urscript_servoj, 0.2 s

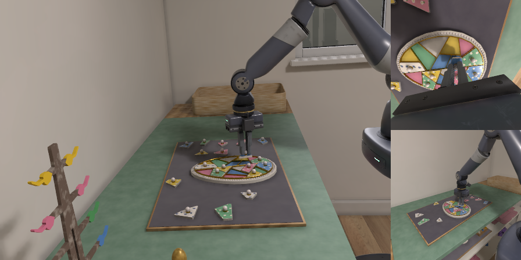R joints 3 48 83 0 48 69, 544 -25 68, 0 0 -100, -95 -31 0, 11. Torso joints 478. Base. Camera 582 1128 484, 10 -95 -28, -99 -8 -8
servoj([0.0508, 0.8424, 1.4566, -0.0040, 0.8384, 1.2051])
rq_move(230)
set_torso([0.478])
set_base([0.000, 0.000, 0.0000])

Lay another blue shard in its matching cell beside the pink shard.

servoj([0.0401, 0.8674, 1.4460, -0.0050, 0.8252, 1.2951])
rq_move(255)
